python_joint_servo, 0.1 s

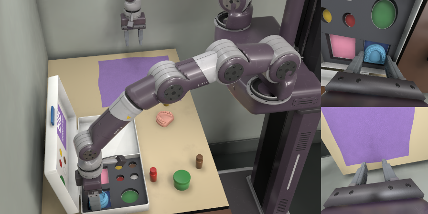R joints 32 42 17 99 0 21 59, 397 -399 111, 1 0 -100, 100 -2 1, 44. L joints 11 80 7 45 0 48 -11, 596 289 29, 0 0 -100, 0 100 0, 61. Torso joints 760. Base. Camera 530 1082 1088, -12 -73 -67, -99 16 0
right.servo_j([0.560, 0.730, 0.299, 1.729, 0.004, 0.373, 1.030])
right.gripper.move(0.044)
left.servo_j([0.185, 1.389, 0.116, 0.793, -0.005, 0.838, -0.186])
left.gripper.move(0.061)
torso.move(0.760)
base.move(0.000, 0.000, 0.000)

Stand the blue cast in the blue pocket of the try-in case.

left.servo_j([0.185, 1.388, 0.118, 0.795, -0.006, 0.836, -0.185])
left.gripper.move(0.056)
